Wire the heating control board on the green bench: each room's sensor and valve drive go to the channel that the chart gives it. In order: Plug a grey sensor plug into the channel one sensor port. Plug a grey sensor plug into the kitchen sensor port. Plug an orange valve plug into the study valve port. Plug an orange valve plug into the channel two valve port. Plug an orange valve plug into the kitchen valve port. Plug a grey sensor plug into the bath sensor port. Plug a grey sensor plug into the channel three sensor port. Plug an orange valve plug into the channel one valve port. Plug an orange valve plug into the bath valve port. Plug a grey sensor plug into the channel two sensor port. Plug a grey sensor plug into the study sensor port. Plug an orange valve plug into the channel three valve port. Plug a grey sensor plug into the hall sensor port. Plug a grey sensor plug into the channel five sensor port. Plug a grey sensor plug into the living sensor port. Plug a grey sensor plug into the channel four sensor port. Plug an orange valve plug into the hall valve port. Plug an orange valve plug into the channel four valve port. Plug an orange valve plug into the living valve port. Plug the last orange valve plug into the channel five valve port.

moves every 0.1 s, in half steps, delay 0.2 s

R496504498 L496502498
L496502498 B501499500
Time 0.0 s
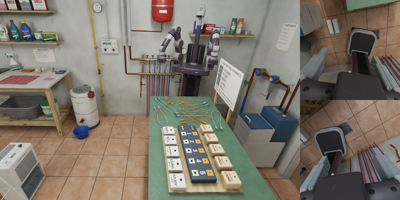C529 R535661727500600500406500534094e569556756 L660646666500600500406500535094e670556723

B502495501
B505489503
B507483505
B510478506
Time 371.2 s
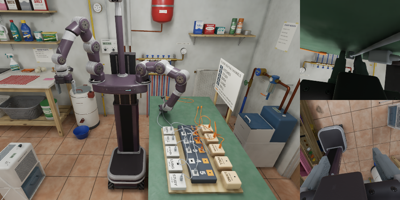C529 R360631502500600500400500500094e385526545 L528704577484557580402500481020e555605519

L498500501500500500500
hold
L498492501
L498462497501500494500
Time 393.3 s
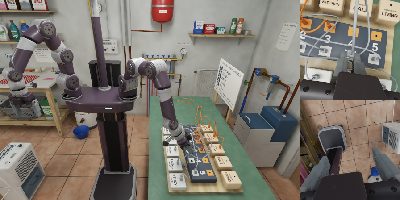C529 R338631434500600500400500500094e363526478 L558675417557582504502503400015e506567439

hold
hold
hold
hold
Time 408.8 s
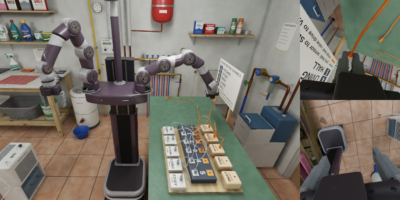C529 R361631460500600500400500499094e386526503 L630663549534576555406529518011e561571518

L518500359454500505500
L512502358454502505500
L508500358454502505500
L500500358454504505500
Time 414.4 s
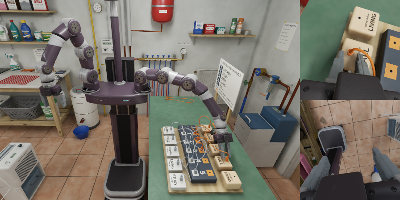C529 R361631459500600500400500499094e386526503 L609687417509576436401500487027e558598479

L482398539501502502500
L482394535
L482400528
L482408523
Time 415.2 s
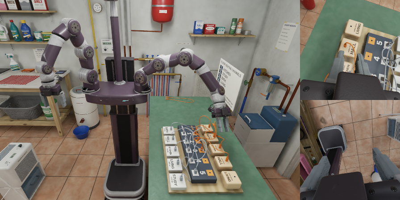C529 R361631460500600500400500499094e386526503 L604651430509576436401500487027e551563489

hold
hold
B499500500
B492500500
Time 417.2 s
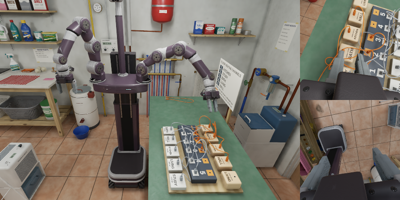C529 R361631504500600500400500499094e386526548 L603648475508577436401500488027e549560535

hold
hold
L485504536509496504514
L471508577520492509500
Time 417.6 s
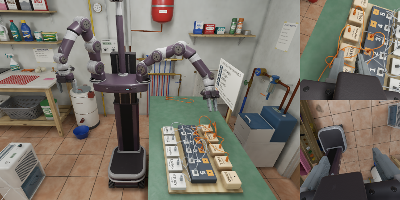C529 R361630505500600500400500499094e386526548 L603648476508576436401500488027e549560535

L459510608526490515500
L453512624530488517500
L451514632534488516500
L451514632535488518500
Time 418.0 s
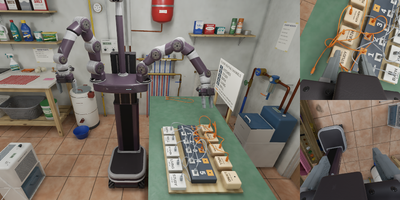C529 R361631505500600500400500499094e386526548 L598650489506583445402496483041e547555540

L451514632536488520500
L451514632536488520500
L449514634537488517500
L449512634537488517500
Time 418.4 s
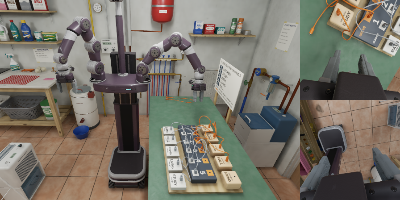C529 R361631505500600500400500499094e386526548 L589653517499594466405489472041e543548548

L448512632536488520500
L448512632536488520500
L448512635537488517500
L448510635537486517500
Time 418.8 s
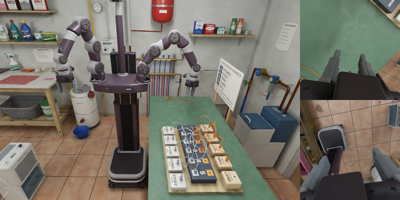C529 R361631505500600500400500499094e386526548 L577656548487599492410485459041e542545556

L448508632538486519500
L448508632538488519500
L448508632537488517500
L447510630537488517500
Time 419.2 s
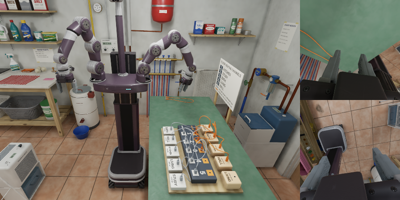C529 R361631505500600500400500499094e386526548 L567659576475596515416486447041e542546564

L449522626538488519500
L453540617538488519500
L461570593537488517500
L473592566534488516500
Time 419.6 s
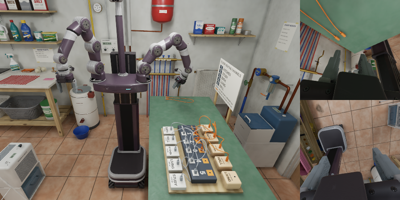C529 R361631505500600500400500499094e386526548 L558662600463587532422490438041e546552574

L483584537527492513500
L489566516523494509500
Re500502500 L493556507519496507500e535572499
Re500504500 L494554506515496505500e539566502
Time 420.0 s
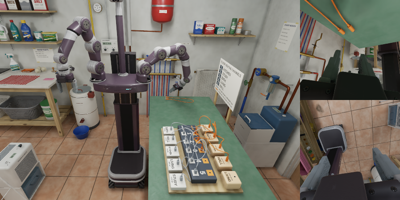C529 R361630506500600500400500499094e386526548 L553680615449572547429496430041e556572581

L493560507509498504500e529568505
L494564506e516564507
L496542505
L498514501
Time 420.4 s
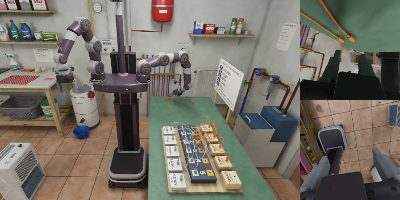C529 R361631505500600500400500499094e386526548 L551692617445565552431499427041e563587581

hold
hold
hold
hold
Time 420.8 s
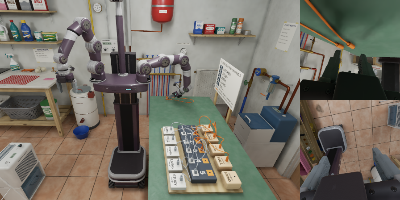C529 R361630505500600500400500499094e386527549 L551696617445566552431500428041e564592582

hold
L498498497
hold
hold
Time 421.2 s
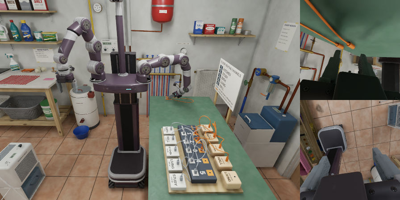C529 R361630505500600500400500499094e386527549 L551696617445566552431500428041e564592582

hold
L484508515502498499500
L471516530
L469520534500498500500
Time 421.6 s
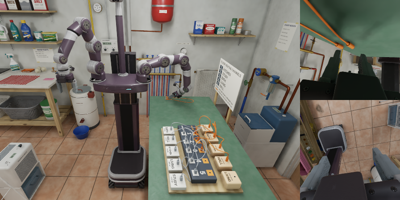C529 R361630505500600500400500499094e386527549 L551696617445566552431500428041e564592581

L477520527500498500500
L482520516
L488518510
L493516504
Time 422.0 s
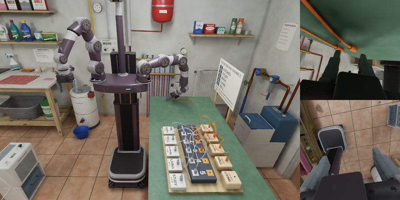C529 R361630506500600500400500499094e386527549 L546700623444565551432500426041e562595587

L496514500500500500492
hold
L498500501501500497467
hold
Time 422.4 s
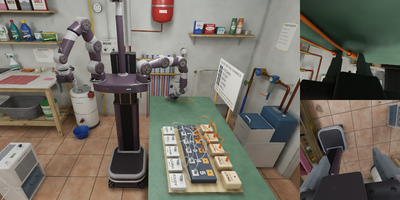C529 R361630505500600500400500499094e386527549 L544704624444565551433500426033e562599589

L497498499500500500500
hold
L499492498
L500462496
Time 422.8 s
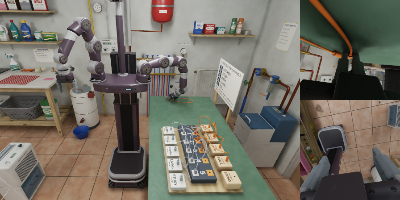C529 R361631505500600500400500499094e386527549 L544704625444566551433500426012e562599589

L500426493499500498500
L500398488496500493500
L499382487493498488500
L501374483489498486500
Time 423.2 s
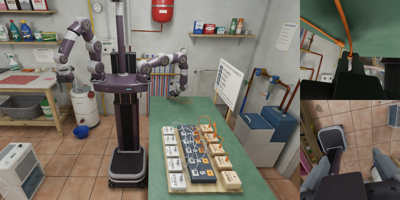C529 R361630506500600500400500499094e386527549 L545694624446567551432501426012e561591588

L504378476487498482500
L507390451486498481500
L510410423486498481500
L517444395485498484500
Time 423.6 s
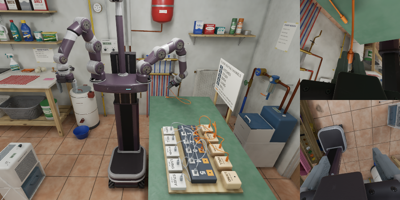C529 R361631506500600500400500499094e386527549 L546669619455577545433503426013e552563586

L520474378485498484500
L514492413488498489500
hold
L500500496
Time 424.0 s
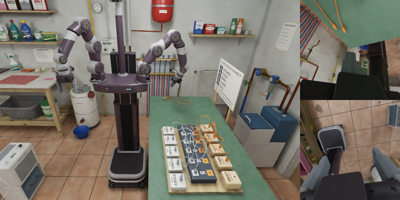C529 R361631505500600500400500499094e386527549 L549659600465585538433505426000e543546573

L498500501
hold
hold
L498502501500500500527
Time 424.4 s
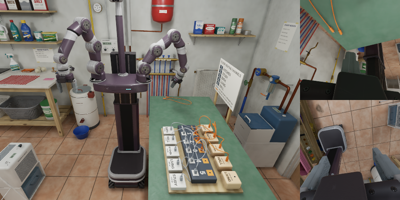C529 R361630505500600500400500499094e386527549 L550659596466587535434504425000e542545571

L496518519502494503500
L492538540504488510500
L492556559507482515500
L492568569508478516500
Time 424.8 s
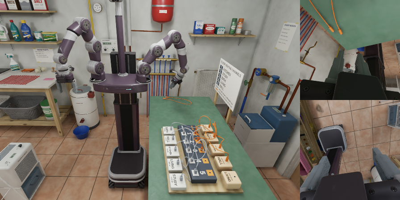C529 R361631505500600500400500499094e386527549 L549661598464587535435504424027e543547572

L489578573508476516500
L488582567508478516500
L489582554508480516500
L491580541507484512500
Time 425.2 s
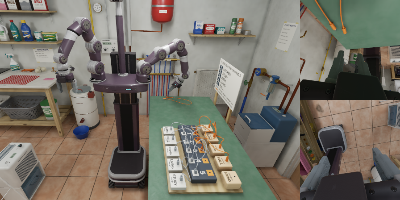C529 R361630506500600500400500499094e386527549 L548677613447579531449500414027e553564584

L494572528506490506500
L496560517
L498534508
hold
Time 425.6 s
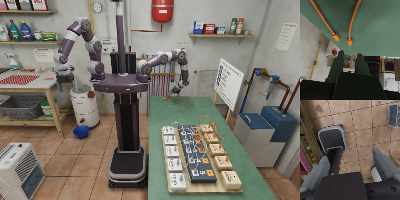C529 R361630506500600500400500499094e386527549 L546693621437573528459499409027e558585593

L499500498
hold
hold
hold
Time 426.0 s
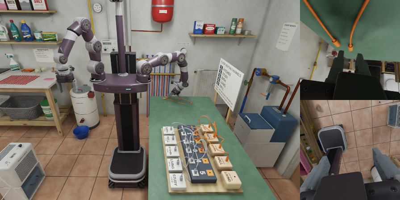C529 R361630506500600500400500499094e386527549 L546696622438573529458500409027e559590594

L481506507
L465516515
L462520515
L470520512
L478520507
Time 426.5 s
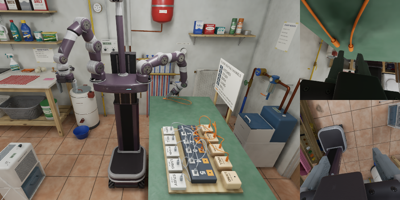C529 R361630505500600500400500499094e386527549 L543698624438573529458500409027e558591596

L486518504
L494514502
L496512500500500500493
L497506499
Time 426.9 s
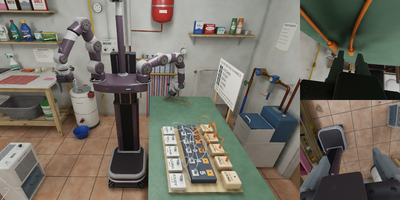C529 R361630506500600500400500499094e386527549 L538702626438573529458500409027e557594599

hold
hold
L499498498500502500480
hold
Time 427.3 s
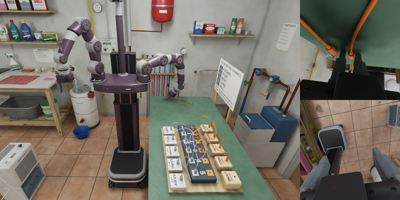C529 R361630506500600500400500499094e386527549 L538704626438573528458500409020e557596600

L499498498500500500500
hold
L499492498
L498462494
L499426491499500498500
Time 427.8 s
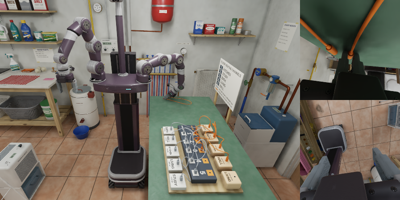C529 R361630506500600500400500499094e386527549 L538704626438573529458500409012e557596600

L501396490496500493500
L501378487493500488500
L501372483490500485500
L503376475488500481500
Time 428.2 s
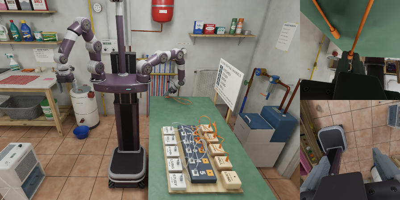C529 R361630506500600500400500499094e386527549 L539694625440574529457500410012e554582598

L509392447487500480500
L516414417486502481500
L521448390486502481500
L524476374486500481500
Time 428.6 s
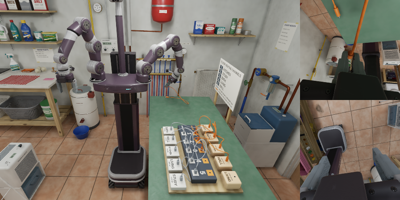C529 R361631506500600500400500499094e386527549 L540666619452585523456500410012e543554591

L526494368486500481500
L527500367484502479500
L526502368483502477500
L526500368483500477500
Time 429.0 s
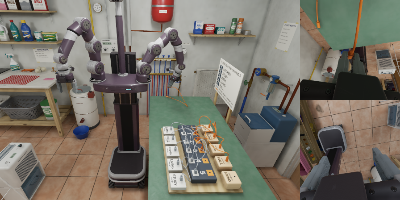C529 R361631505500600500400500499094e386527549 L545659594465592516454499411012e537543576

L526500368483500477500
L525500366484502479500
L525500366484502479500
L525500366483502477500
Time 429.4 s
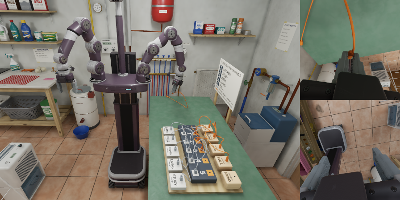C529 R361631505500600500400500499094e386527549 L550660566480598508453498412012e535539562

L526498368483502477500
L526498368483502477500
L527498367484502479500
L527496367484502479500
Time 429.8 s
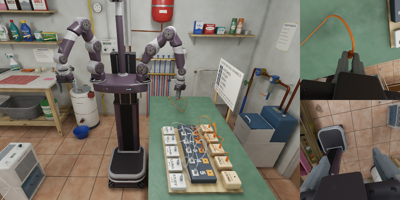C529 R361631505500600500400500499094e386527549 L556660539496600500451498413012e531539548

L526496365483502477500
L525496366483502477500
L525496366484502479500
L524494365484502479500
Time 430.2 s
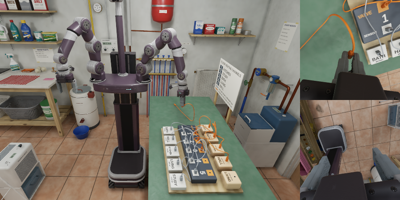C529 R361631505500600500400500499094e386527549 L561660511511599490449498414012e528541534

L524494365486504478500e486530440
Re500498500 L522496366486504478500e485540443
L525496366485502476500
L526492368485502476500
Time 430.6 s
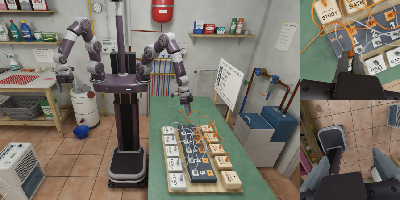C529 R361631505500600500400500499094e386527549 L567659483526595482447498415012e526546522

L527490370483502477500
L527492370483502477500
L527494370485504476500
L525500371486504478500
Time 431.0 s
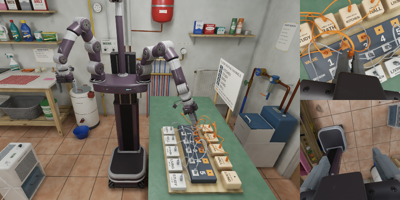C529 R361631505500600500400500499094e386526549 L572659456540588473446498416012e522558511

L523526379486502478500
L522554396485502476500
L515580427486502478500
L510590456488504481500
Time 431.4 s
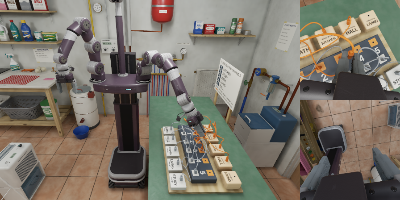C529 R361631505500600500400500499094e386526549 L577662429551578465444499417012e521575499

L505584478
L500570488
L498540497
hold
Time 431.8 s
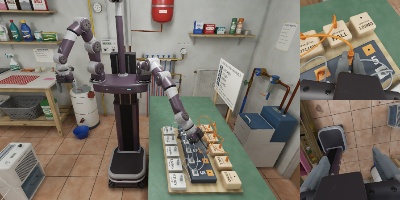C529 R361631505500600500400500499094e386526549 L580679417560569459443501418012e520600493

L498500501499500498500
hold
hold
hold
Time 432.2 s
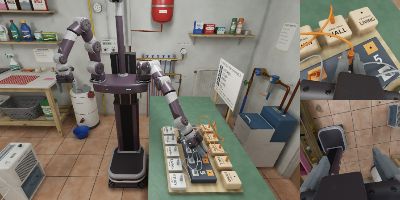C529 R361631505500600500400500499094e386526549 L580685417560569458443500418012e520606493

hold
L498496504
L499496506
hold
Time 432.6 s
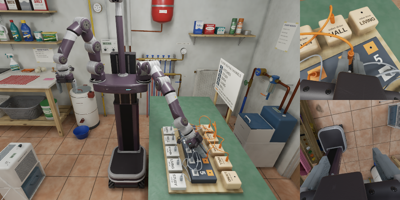C529 R361631505500600500400500499094e386526549 L579685417560568458443500418012e520607493

hold
hold
L498500501
L498504504
L498508504500498500500
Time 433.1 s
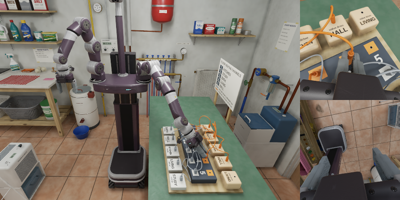C529 R361631505500600500400500499094e386526549 L580685417560568458443500418012e520606493

L498508504
L498508504
L499510506
L500508504
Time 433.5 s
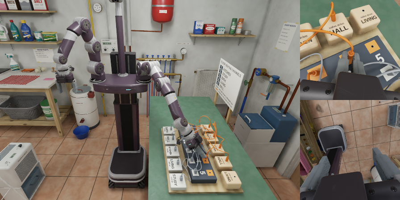C529 R361631505500600500400500499094e386526549 L579687417560568459444500417012e520608493

L499506503
L498506501
L498508501
L499510503
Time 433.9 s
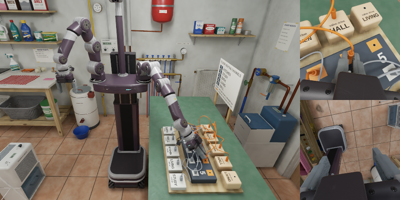C529 R361631505500600500400500499094e386526549 L579689418560569459444500417012e520610493

L501510502
L499512503499498498500
L498514504
L498516504
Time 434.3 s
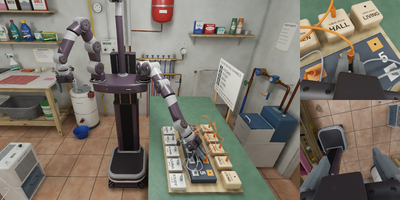C529 R361631505500600500400500499094e386526549 L579690418560568459443500418012e520612493

L498518504
L498518504
L498522504
hold
